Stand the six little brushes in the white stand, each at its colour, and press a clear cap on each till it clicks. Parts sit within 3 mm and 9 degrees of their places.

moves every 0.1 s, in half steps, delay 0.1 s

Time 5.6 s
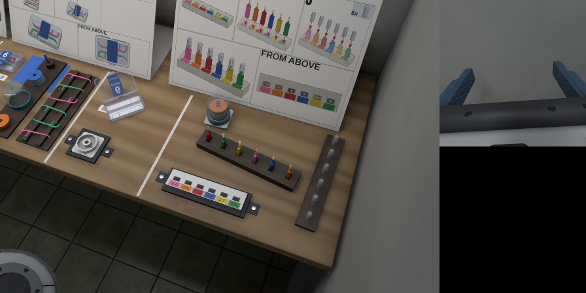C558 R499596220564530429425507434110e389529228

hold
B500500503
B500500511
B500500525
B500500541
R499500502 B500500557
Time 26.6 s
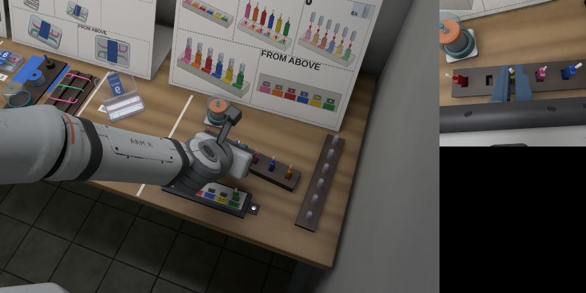C558 R508681360534572560587500450006e432572291

hold
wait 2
R500486500
R500470500
R500450500500502498500
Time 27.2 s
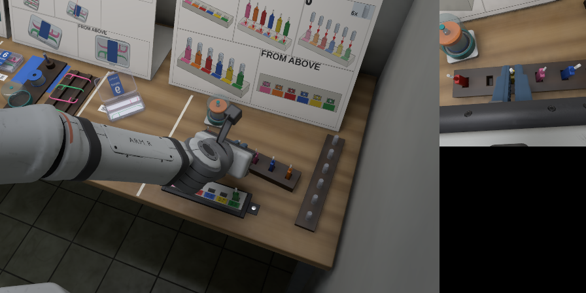C558 R508677360535572560587500450005e430572290

R502442498500506498500
R500446496502520498500
R500458494504532500500
R493468491506538500500
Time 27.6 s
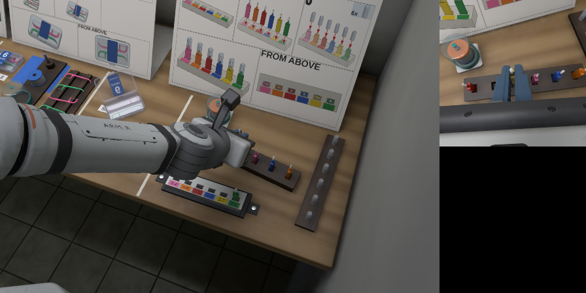C558 R508668360542571556580500440005e423568287

R489474487506540500500
R480482482504540502500
R476488480502540504500
R474496478502540504500
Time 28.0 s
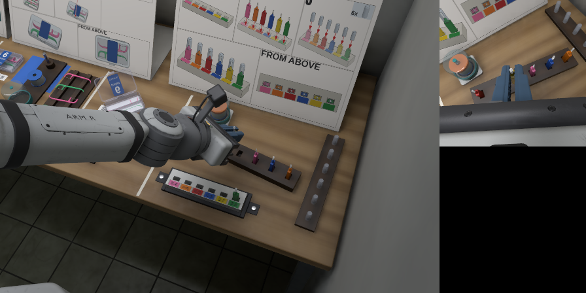C558 R504664356557570543557503418005e414566285

R474502478502540504500
R476504478502540504500
R476506476502540504500
R476508474502540504500
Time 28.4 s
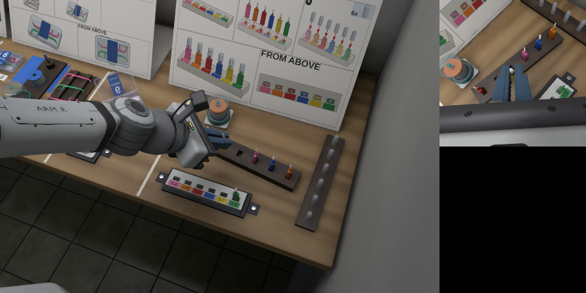C558 R500665352565571529536506407005e410565284

R478508474500540504500
R480512474500540504500
R480514474498540502500
R482516473496540502500
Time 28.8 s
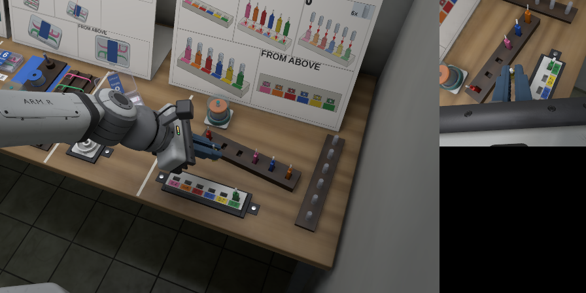C558 R495667346569572510508506401005e409565286

R484518473496540502500
R486522473496540502500
R488522471494540500500
R488524473492540501500
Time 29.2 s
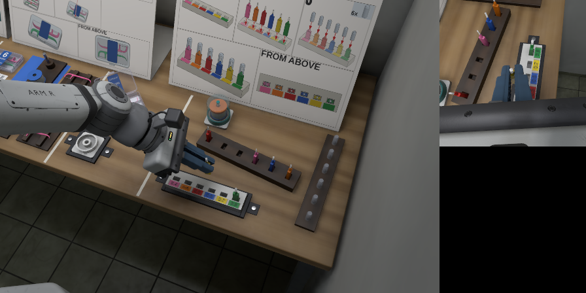C558 R492671341568573489480503402005e411566291

R490522475492536501500
R495514484496522500500
R499506492498508500500
R500500498
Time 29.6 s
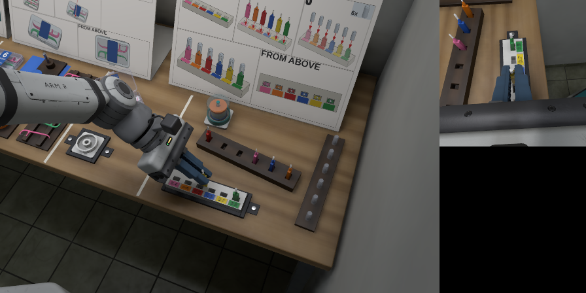C558 R491674337565572475464500407005e414568296

hold
hold
hold
R521502492
R541504483
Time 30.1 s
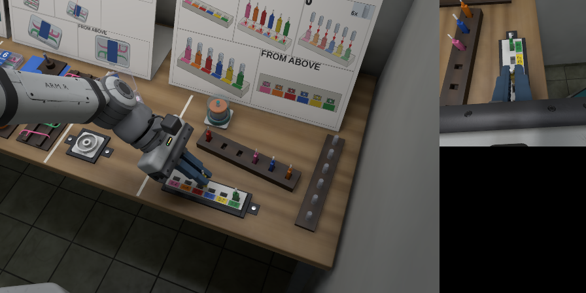C558 R492674337565572475464500407005e414568296

R551508480
R541508485
R523512492
R510514497
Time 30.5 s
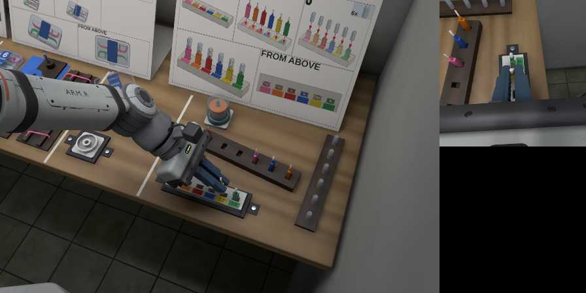C558 R500676334565572475464500407005e418569297

R502516500
R500518500
R498520500
R500520500
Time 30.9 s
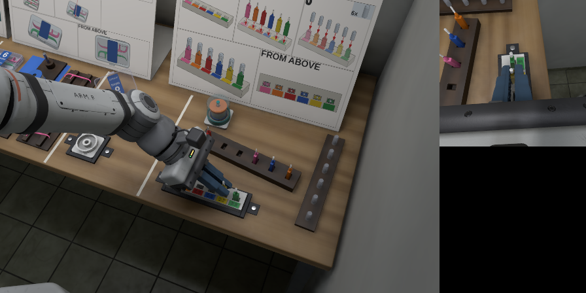C558 R500680334565572475464500407005e420570299

R500516500
R500510498
R500506498
hold
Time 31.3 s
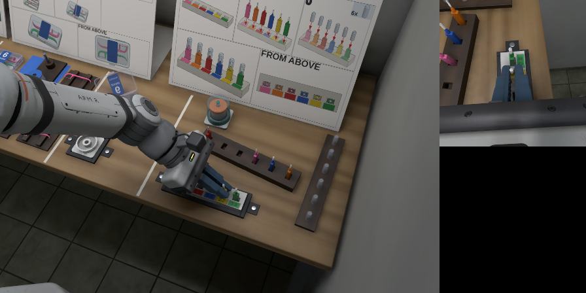C558 R500681334565572475464500407005e421571300

R500506500
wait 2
R500504500500502502510
R500502500500502502509
hold
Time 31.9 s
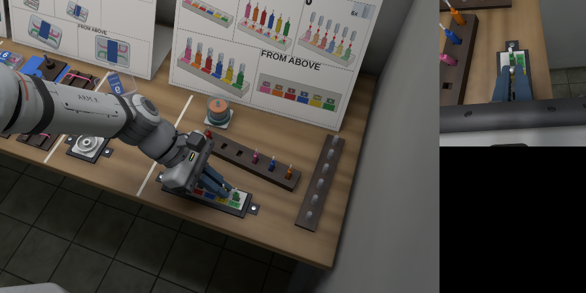C558 R500681334565572474463500407013e421571300

hold
hold
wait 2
R484480505
R469462511500498500510
